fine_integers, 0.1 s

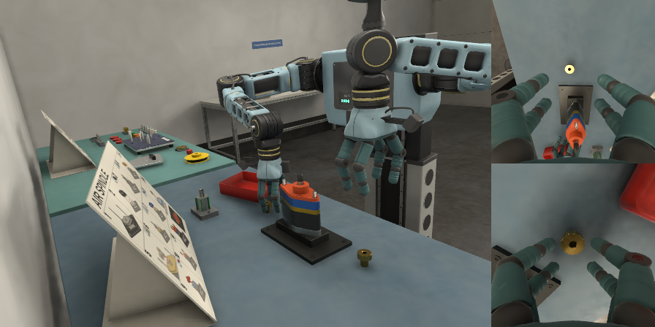R 426 -77 889, 0 0 -100, -85 -53 0, 42, tips 18 -29 131, 19 29 131, -19 27 131, -19 -27 131. L 494 266 1056, 0 0 -100, 99 -13 0, 59, tips 18 38 131, 19 -38 131, -19 -38 131, -19 38 131. Base. Camera 1025 597 1297, -58 -76 -30, -77 63 -11
42556,-7735,88914,27476,-15218,8,4199,1825,-2895,13101,1857,2924,13141,-1857,2692,13082,-1857,-2727,13093,49396,26608,105618,-23566,-20726,7,5914,1833,3760,13084,1857,-3774,13129,-1857,-3768,13107,-1857,3778,13100,0,0,0

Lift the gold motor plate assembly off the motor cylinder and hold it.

42563,-7669,89863,27475,-15219,4,4192,1825,-2869,13102,1857,2939,13134,-1857,2892,13082,-1857,-2803,13105,49423,26601,105607,-23566,-20727,12,5907,1834,3774,13085,1857,-3804,13131,-1857,-3803,13109,-1857,3813,13101,-7,-12,-1
